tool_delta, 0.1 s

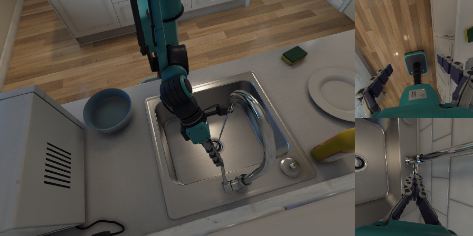R 79 565 146, 44 75 -49, -1 -54 -84, 0. L 428 360 1063, 0 100 0, 25 0 -97, 116. Camera 862, -7 88 46, 100 8 0

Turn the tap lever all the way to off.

R503518508 L500500500500500500500
